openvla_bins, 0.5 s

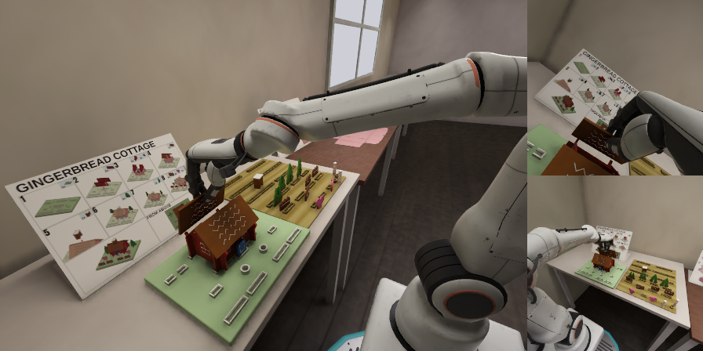R -154 48 613, -25 75 61, -80 -52 31, 2, tips 21 55 177, 34 77 179, 9 79 178, -15 61 79, -31 60 72. Base. Camera 482, -5 -89 -46

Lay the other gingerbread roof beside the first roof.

129 132 130 128 131 131 0 128 128 128 128 128 128 128 128 128 128 128 128 128 128 128 128 128 128
